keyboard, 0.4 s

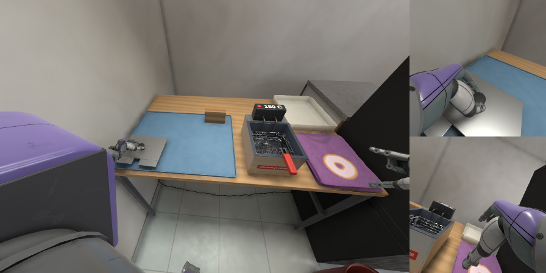R 519 358 230, -13 74 66, 11 -65 76, 64, tips 15 -8 124, 15 99 126, 6 44 75, -10 40 66. L -342 550 480, 53 71 46, 65 0 -76, 12, tips 14 -28 124, 16 -67 125, 6 -44 66, -10 -41 58. Base. Head 26 45. Camera 613, 0 71 71, 100 0 0

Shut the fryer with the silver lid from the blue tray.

L> d59 r36 s4 x12 middle 0 0 -2 ring 0 -1 -1
